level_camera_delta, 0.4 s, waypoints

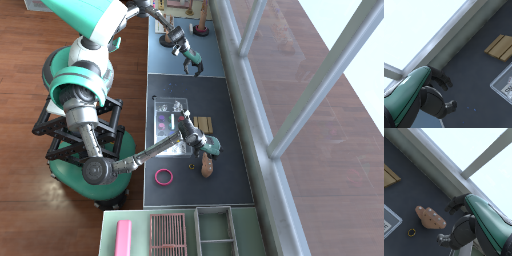R 184 902 588, 0 100 1, 97 0 25, 54, tips 15 12 124, 24 81 125, 7 81 125, -10 40 67, -21 39 60. L 131 928 1100, 1 100 -1, -99 1 15, 30, tips 15 -24 124, 24 -70 125, 6 -69 125, -10 -40 66, -21 -39 59. Base. Camera 1827, 11 78 62, 99 -14 0

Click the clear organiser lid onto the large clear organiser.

R500500500500500500499t500500500i500500500m500500500r500500499l500500500 L536481618500509500499t500500500i500500500m500500500r500500500l500500500 B500500500
